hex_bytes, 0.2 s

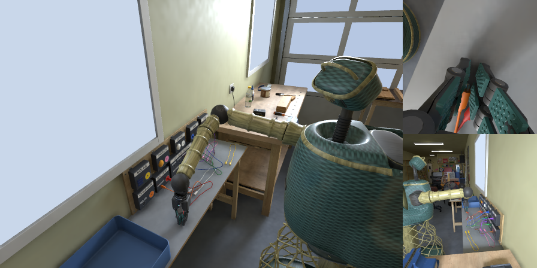R -117 921 784, -1 100 -5, -96 0 28, 11. Base. Camera 942, -1 48 88, 100 2 0

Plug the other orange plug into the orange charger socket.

82380D7137FD7FF81AFFF800800800
